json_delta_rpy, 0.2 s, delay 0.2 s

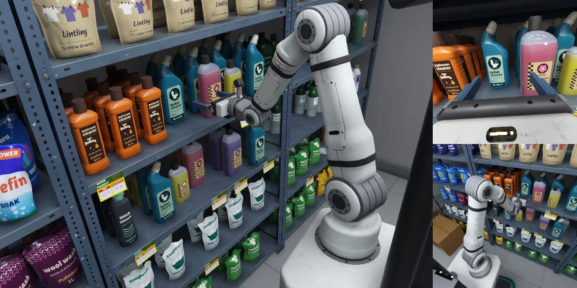R 636 -170 471, 99 -14 -1, -14 -99 0, 110. Base. Camera -80 721 921, 54 -69 -49, -81 -58 -6

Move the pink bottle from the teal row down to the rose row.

{"arm": {"position": {"x": -1.0, "y": -33.9, "z": -0.4}}}
